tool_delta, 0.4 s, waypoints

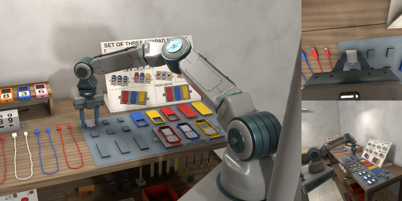R -226 697 1211, 0 100 1, 93 -1 36, 43. Base. Camera 716, 1 44 90, 100 -2 0

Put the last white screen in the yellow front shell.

R500500500500500500488 B500500500
